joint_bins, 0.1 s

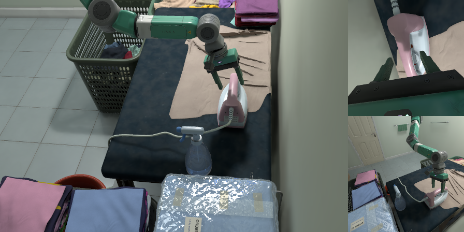R joints -131 -58 113 56 42 -69 -86, 649 -262 138, 34 -13 -93, -94 1 -34, 68. Torso joints 234. Camera 701 -1291 1081, -18 66 -73, 98 16 -10

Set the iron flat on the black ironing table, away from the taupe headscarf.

122 127 129 114 131 136 124 158 128
